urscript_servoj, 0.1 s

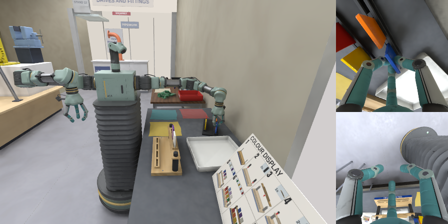R joints 105 39 -88 121 -112 114 83, 401 -149 229, 0 1 -100, -79 61 0, 44, tips 0 -30 146, 26 15 147, -26 15 146. L joints 100 103 -104 72 -122 102 10, 216 748 81, 0 0 -100, 31 95 0, 4, tips 0 14 146, 7 -5 144, -7 -5 144. Torso joints 338. Base. Camera 1294 307 617, -93 7 -37, 7 100 1
servoj([1.8349, 0.6849, -1.5430, 2.1114, -1.9501, 1.9815, 1.4468]) # right
rq_move(176) # right
set_thumb([0.000, -0.030, 0.146]) # right
set_index([0.026, 0.015, 0.147]) # right
set_middle([-0.026, 0.015, 0.146]) # right
servoj([1.7423, 1.7943, -1.8231, 1.2523, -2.1268, 1.7738, 0.1689]) # left
rq_move(247) # left
set_thumb([0.000, 0.014, 0.146]) # left
set_index([0.007, -0.005, 0.144]) # left
set_middle([-0.007, -0.005, 0.144]) # left
set_torso([0.338])
set_base([0.000, 0.000, 0.0000])

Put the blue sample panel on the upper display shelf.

set_index([0.025, 0.015, 0.147]) # right
set_middle([-0.027, 0.016, 0.146]) # right
servoj([1.7210, 1.7965, -1.7558, 1.2593, -2.1664, 1.8360, 0.1434]) # left
rq_move(255) # left
set_thumb([0.000, 0.002, 0.140]) # left
set_index([0.000, 0.004, 0.139]) # left
set_middle([0.000, 0.004, 0.139]) # left
set_base([0.000, 0.000, -0.0002])
